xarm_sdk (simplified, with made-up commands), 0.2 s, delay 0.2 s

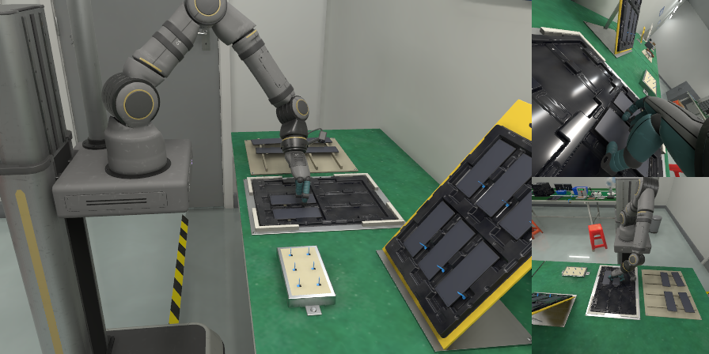R 439 -56 3, 0 0 -100, -4 -100 0, 26, tips 14 13 91, 14 66 92, 6 38 53. Base. Camera 242 -985 497, 11 90 -42, 99 -11 1
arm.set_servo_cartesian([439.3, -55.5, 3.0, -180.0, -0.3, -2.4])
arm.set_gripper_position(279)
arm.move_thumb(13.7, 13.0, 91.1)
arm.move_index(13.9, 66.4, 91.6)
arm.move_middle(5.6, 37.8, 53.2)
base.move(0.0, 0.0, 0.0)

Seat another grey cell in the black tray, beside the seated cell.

arm.set_servo_cartesian([439.1, -56.0, 10.2, -180.0, -0.3, -2.4])
arm.set_gripper_position(324)
arm.move_thumb(11.9, 9.5, 91.2)
arm.move_index(13.8, 69.3, 91.7)
arm.move_middle(5.6, 37.8, 53.1)
base.move(0.0, -0.1, 0.0)
